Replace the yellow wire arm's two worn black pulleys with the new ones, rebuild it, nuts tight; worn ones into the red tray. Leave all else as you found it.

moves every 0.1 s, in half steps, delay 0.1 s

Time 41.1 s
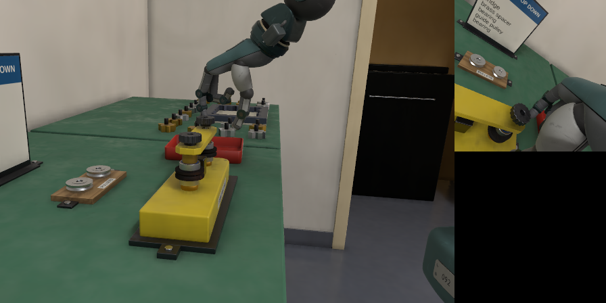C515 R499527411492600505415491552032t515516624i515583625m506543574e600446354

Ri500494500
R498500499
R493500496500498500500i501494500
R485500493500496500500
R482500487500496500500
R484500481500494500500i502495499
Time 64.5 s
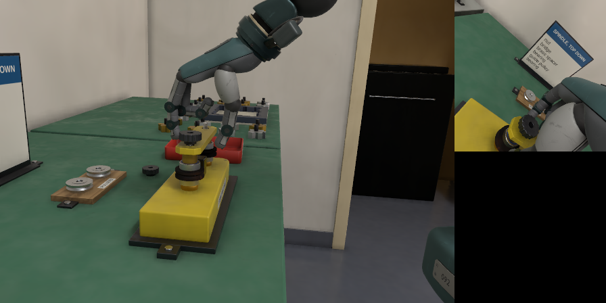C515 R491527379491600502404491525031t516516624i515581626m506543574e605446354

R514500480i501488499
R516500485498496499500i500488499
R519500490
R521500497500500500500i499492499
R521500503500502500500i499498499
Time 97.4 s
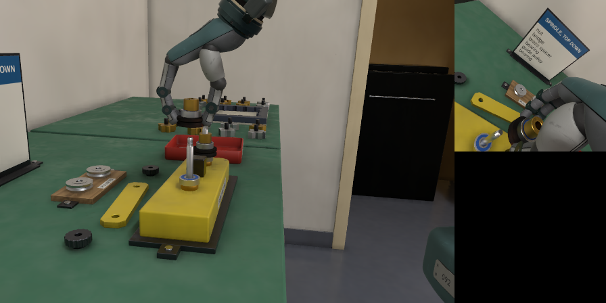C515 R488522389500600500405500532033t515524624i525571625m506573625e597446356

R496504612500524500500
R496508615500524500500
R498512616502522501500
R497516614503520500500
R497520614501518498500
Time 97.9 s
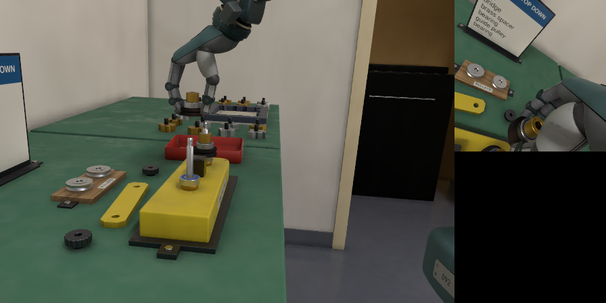C515 R486523416500600499414500551033t515524624i525571625m506573625e586447362

R497526614500518500500
R499530612502518501500t506542481
R498534609502516501500
R498542607502514501500
R498548601502512501500
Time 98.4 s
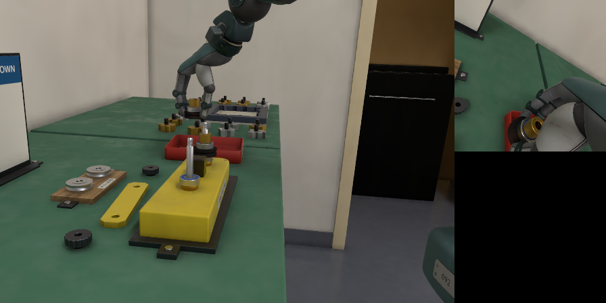C515 R485530445500600499424501565033t515524624i525571625m506573625e574452376

R498552591502512501500
R499550575502510501500
R499542557
R500528537502504501500
R501512517
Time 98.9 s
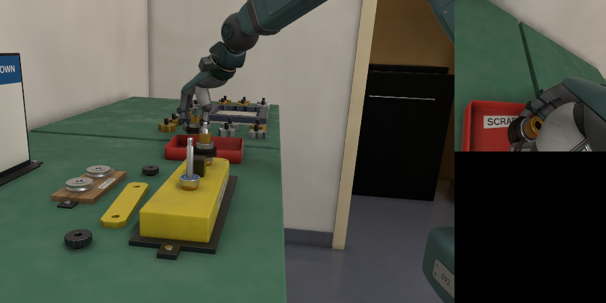C515 R484543466500600500430501572033t516524624i525571625m506572625e565460389

R502502504500500500500
hold
hold
R500512500t505539483i496479494m499479492
R498526499t504536485i496481494m500481493
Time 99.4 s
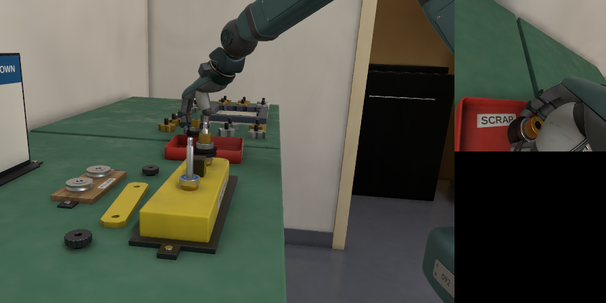C515 R484545469500600500431500572033t516524624i525571625m506572625e564461391

R498532499t504533487i497482495m500483494
R501530498t503531489i498483496m500484495
R501526498t503529490i498484496m499485495
R500524500t502528490
R500514500t502527491i498485496m500486495
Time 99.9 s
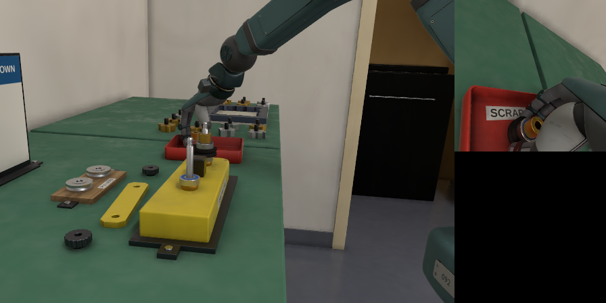C515 R484553468500600500431500572033t516524624i524572625m506573625e562463393

hold
Rt502526491
hold
Rt501520495i498489498m500490497
R500500500t500507499i499497499m500497499
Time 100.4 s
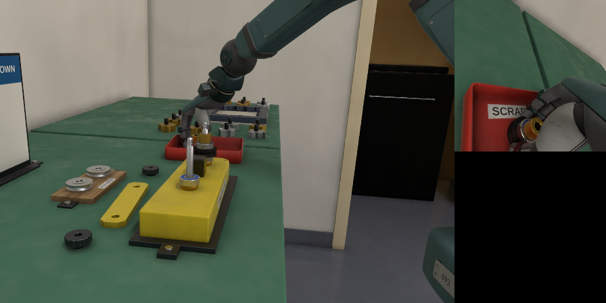C515 R484554468500600500431500572034t516523624i524571625m507572625e562463393

Rt500499500i500501500m500501500
Rt500498500i500504500m500504500
Rt500496500i500505500m500505500
Rt500488500i500512500m500511500
Rt499490500i500507500m500507500
Rt499494500i500504500m500503500
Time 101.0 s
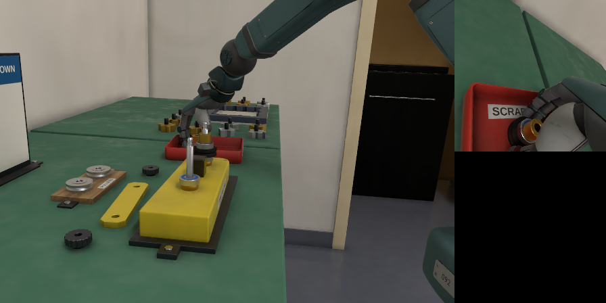C515 R484554468500600500431500572046t516518625i524578625m507578625e562463393

Ri500499500
Rt500501500
R500498500t500501500
R500482500
R500464500
R500452500
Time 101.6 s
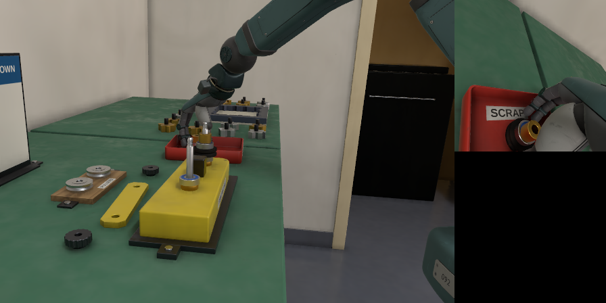C515 R484552468500600500431500572055t515512625i524581625m507581625e562463393

R498454496
R490468484500496500500
R482484469500494500500
R469494450500490500500
R459500434500486500500
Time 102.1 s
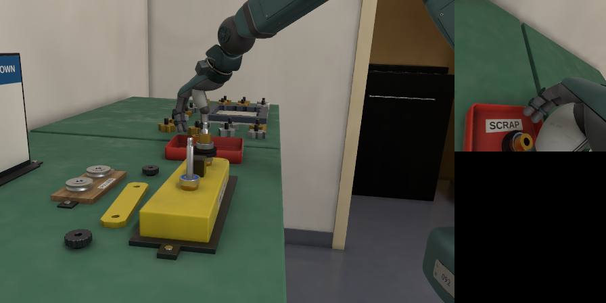C515 R481543464500600500429500570055t515512625i524581625m507581625e564460389

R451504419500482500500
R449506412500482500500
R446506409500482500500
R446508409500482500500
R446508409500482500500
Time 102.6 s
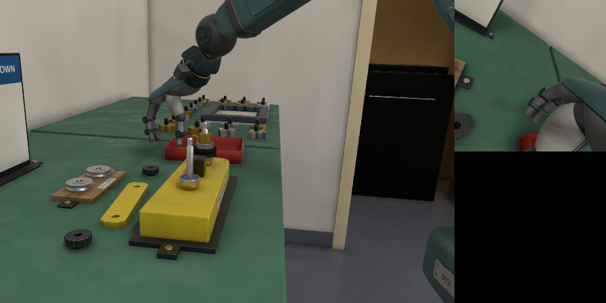C515 R468545442500600500418500557055t515512625i524581625m507581625e561459382

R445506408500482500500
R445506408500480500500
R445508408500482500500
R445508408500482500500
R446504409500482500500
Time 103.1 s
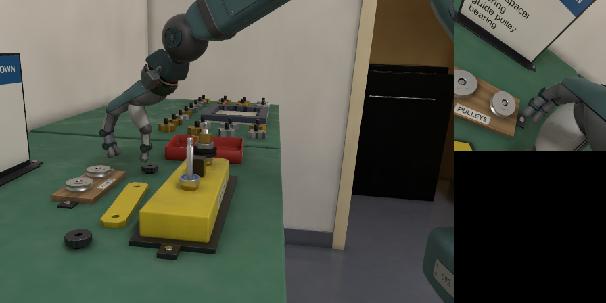C515 R454547419500600500409500542055t515512625i524581625m507581625e556459376

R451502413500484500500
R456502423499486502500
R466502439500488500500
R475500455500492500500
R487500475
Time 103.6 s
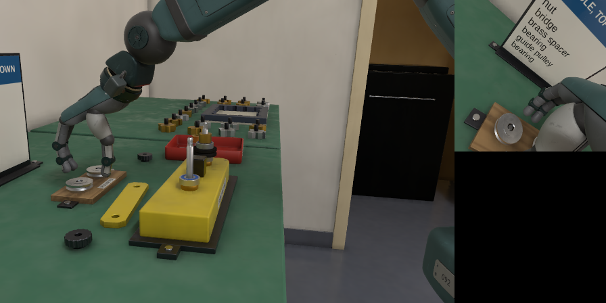C515 R444547401500600500405500530055t515512625i524581625m507581625e550462371

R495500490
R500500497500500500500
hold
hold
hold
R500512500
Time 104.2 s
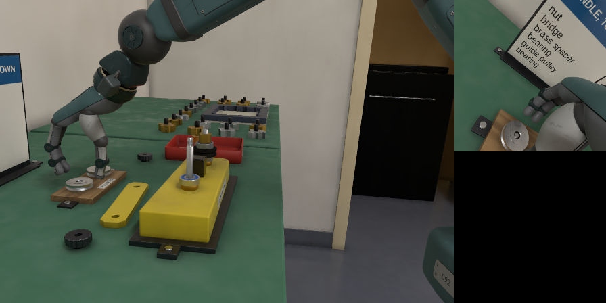C515 R442547398500600500404500529055t515512625i524581625m507581625e549462370

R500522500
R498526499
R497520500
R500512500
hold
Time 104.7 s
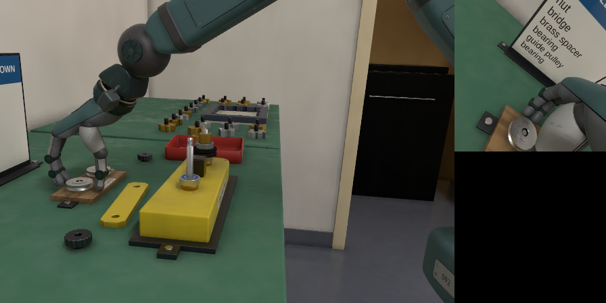C515 R442552398500600500404500529055t515512625i524581625m507581625e548463370

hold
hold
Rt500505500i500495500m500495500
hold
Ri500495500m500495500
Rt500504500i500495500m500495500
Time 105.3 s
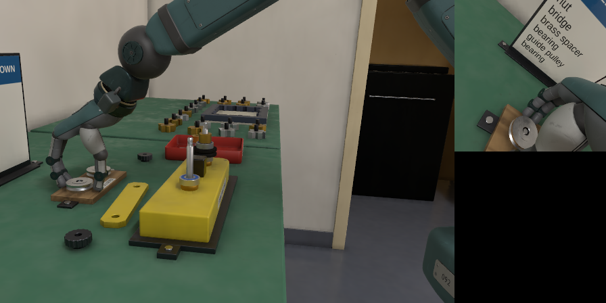C515 R442553398500600500404500529047t515516625i524577625m507577625e548463370

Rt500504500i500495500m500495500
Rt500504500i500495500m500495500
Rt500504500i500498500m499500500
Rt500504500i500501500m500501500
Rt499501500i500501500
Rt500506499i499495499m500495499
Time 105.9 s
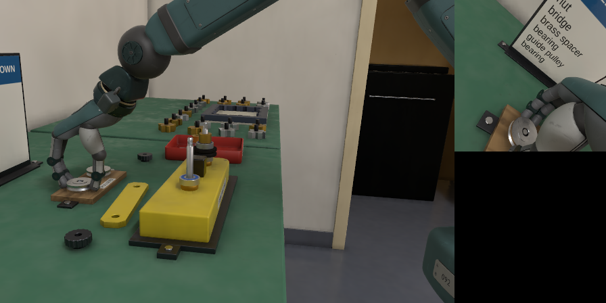C515 R442553398500600500404500529038t516521625i524574626m506575626e548464370

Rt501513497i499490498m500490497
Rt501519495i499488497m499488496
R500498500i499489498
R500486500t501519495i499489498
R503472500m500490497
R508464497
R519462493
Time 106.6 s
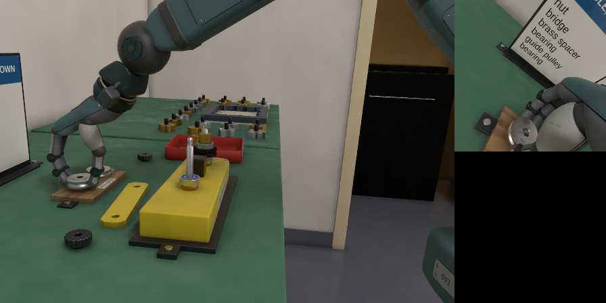C515 R442550398500600500404500529034t515523624i524571625m506572625e549463370

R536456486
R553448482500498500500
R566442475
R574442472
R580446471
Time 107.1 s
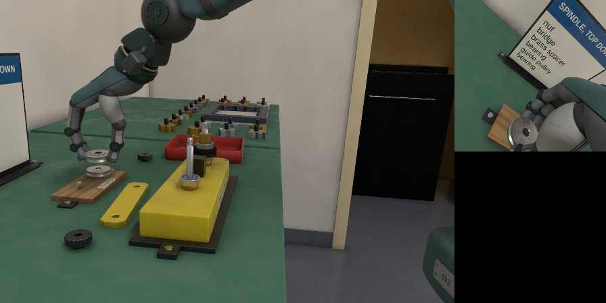C515 R453538394500600500404500528034t515523624i524571625m506572625e561455366

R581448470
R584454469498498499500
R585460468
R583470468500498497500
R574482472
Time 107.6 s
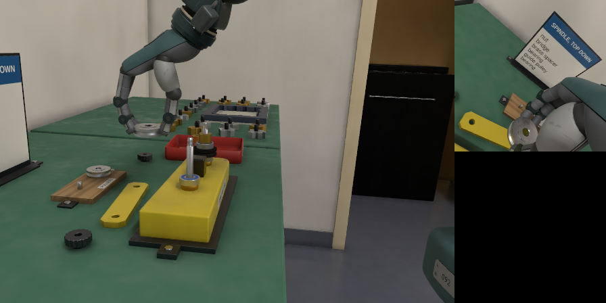C515 R475525386499600500404499527034t515523624i524571625m506572625e585447359

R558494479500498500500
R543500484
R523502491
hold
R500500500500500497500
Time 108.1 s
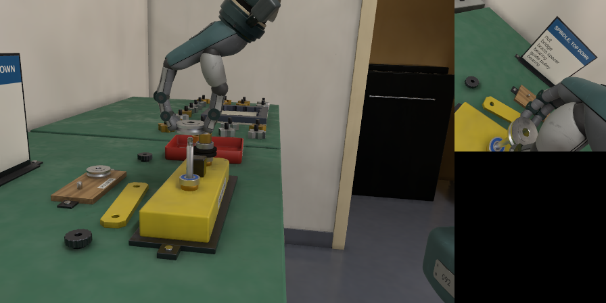C515 R489523381499600500403499526034t515523624i524571625m506572625e600446355

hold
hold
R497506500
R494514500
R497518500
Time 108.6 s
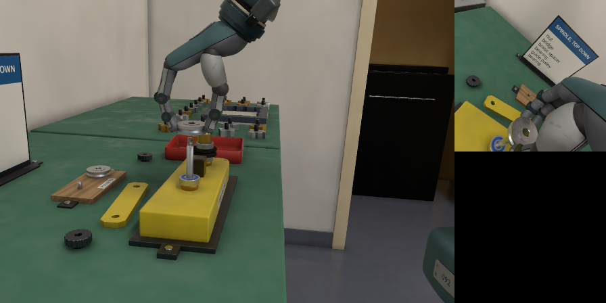C515 R489524381500600500403500526034t515523624i524571625m506572625e599446355

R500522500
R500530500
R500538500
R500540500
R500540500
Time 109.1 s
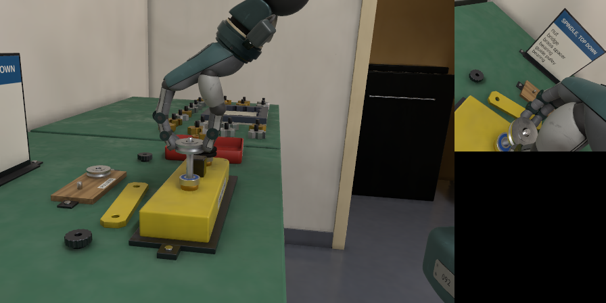C515 R488531381500600500403501526034t515522624i524571625m506572625e596446356

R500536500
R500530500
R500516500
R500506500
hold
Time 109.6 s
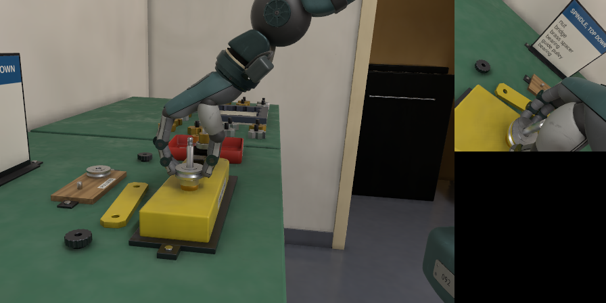C515 R488539381500600500403500526034t515522624i524571625m506572625e592446357

hold
R500500500t501510498i499495499m500495499
Rt501500500i500499500m500499500
Rt500498500i500502500m500502500
Rt500496500i500504500m500504500
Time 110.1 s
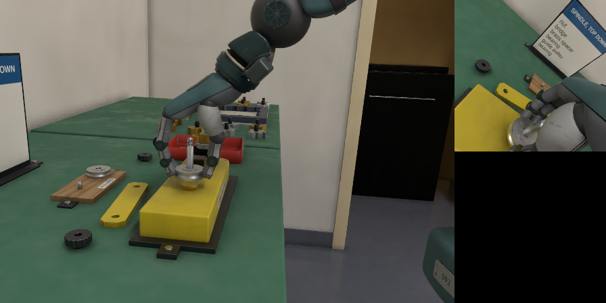C515 R488540381500600500403500526037t515521624i524571625m506572625e592446357

Rt500492500i500509500m500509500
Rt500492500m500507500
Rt500495500m500504500
hold
R500490500
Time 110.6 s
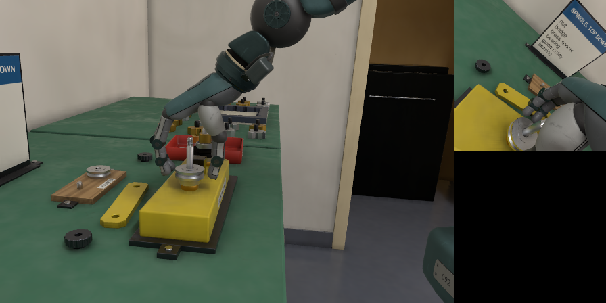C515 R488540381500600500403500526053t515513624i524580625m506581625e592446357

R500470500
R500450500
R500436500
R500438503
R499452507500502500500
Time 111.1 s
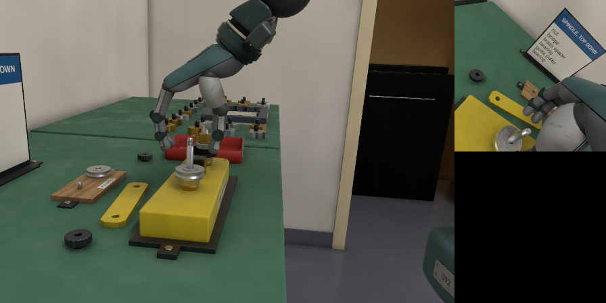C515 R488528381500600500403500526053t515513624i524581625m506581625e596446356

R498468524500506500500
R497480550500512500500
R497488574502516501500
R496496594502520501500
R495500607502522501500
